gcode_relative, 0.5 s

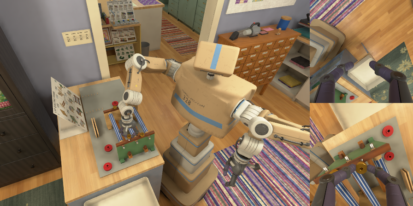R 473 -177 220, 0 0 -100, 69 -72 0, 22, tips 0 -20 145, 0 19 146. L 322 357 318, 17 0 -99, 79 60 14, 34, tips 0 26 146, 0 -25 147. Base. Camera 819 395 1116, -50 -52 -69, -74 67 3

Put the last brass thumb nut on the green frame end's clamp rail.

T1 G91 G1 X4.1 Y3.4 Z-4.8 A-0.1 B0.0 C4.9 S7.1
